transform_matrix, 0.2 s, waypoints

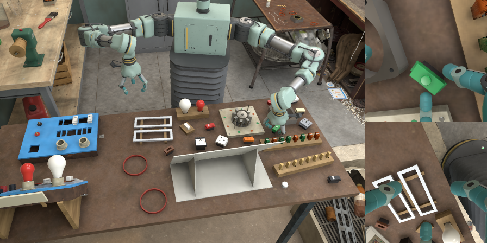R 393 -292 1005, -1 2 -100, -74 67 2, 72, tips 0 -44 147, 38 22 146, -38 22 147. L 413 412 838, -25 18 -95, 89 44 -15, 80, tips 0 33 145, 71 -41 146, -24 -14 147. Base. Camera 1418 45 1903, -68 -7 -73, -11 99 1
right matrix: -0.668 -0.744 -0.011 0.393 -0.744 0.668 0.015 -0.292 -0.004 0.018 -1.000 1.005; gripper: 0.072; thumb: 0.000 -0.044 0.147; index: 0.038 0.022 0.146; middle: -0.038 0.022 0.147
left matrix: -0.389 0.886 -0.253 0.413 0.881 0.438 0.177 0.412 0.268 -0.154 -0.951 0.838; gripper: 0.080; thumb: 0.000 0.033 0.145; index: 0.071 -0.041 0.146; middle: -0.024 -0.014 0.147
base: 0.000 0.000 0.000

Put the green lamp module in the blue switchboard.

right matrix: -0.668 -0.744 -0.011 0.392 -0.744 0.668 0.014 -0.292 -0.003 0.018 -1.000 1.005; gripper: 0.073; middle: -0.039 0.023 0.146
left matrix: -0.389 0.886 -0.253 0.413 0.881 0.438 0.177 0.412 0.268 -0.154 -0.951 0.837; gripper: 0.087; thumb: 0.000 0.036 0.146; middle: -0.029 -0.018 0.146
